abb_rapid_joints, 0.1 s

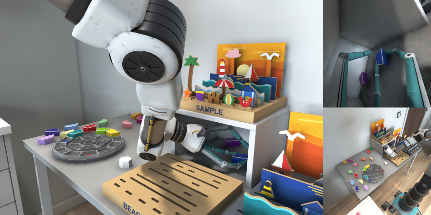R joints 58 20 -118 64 2 -78 -45, 740 -253 30, 75 -55 -37, -30 22 -93, 42, tips 0 -26 200, 25 14 199, -24 13 199. Torso joints 496. Base. Camera 110 -581 346, 65 72 -24, 74 -67 -2
MoveAbsJ [58.5,20.3,-118.0,64.3,2.3,-78.1,-45.2], vmax, fine, tool0;
g_MoveTo 41.5;
Set_thumb [0.0,-25.8,199.6];
Set_index [24.5,13.9,199.3];
Set_middle [-24.0,13.3,199.4];
Set_torso [496.5];
Set_base [0.0,0.0,0.0];

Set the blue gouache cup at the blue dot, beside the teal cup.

g_MoveTo 36.0;
Set_thumb [0.0,-23.4,198.1];
Set_index [20.0,11.9,197.8];
Set_middle [-19.5,11.3,197.9];
Set_base [0.0,-0.1,0.0];
